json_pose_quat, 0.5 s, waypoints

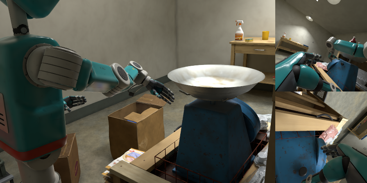R 452 -137 944, -22 -91 -36, 85 0 -52, 63, tips 10 -8 81, 14 70 82, 2 70 83, -8 70 80, -19 69 68. L 241 117 944, 11 -99 -3, -94 -9 -33, 63, tips 10 8 81, 14 -69 82, 3 -70 83, -8 -70 80, -19 -69 68. Camera -262 -647 1258, 71 64 -30, 65 -75 -6
{"right": {"position": [0.452, -0.137, 0.944], "rotation": [0.204, 0.472, 0.677, -0.527], "gripper": 0.063, "thumb": [0.010, -0.008, 0.081], "index": [0.014, 0.070, 0.082], "middle": [0.002, 0.070, 0.083], "ring": [-0.008, 0.070, 0.080], "little": [-0.019, 0.069, 0.068]}, "left": {"position": [0.241, 0.117, 0.944], "rotation": [0.374, 0.447, -0.561, 0.588], "gripper": 0.063, "thumb": [0.010, 0.008, 0.081], "index": [0.014, -0.069, 0.082], "middle": [0.003, -0.070, 0.083], "ring": [-0.008, -0.070, 0.080], "little": [-0.019, -0.069, 0.068]}}

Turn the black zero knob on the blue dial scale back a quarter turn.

{"done": true}
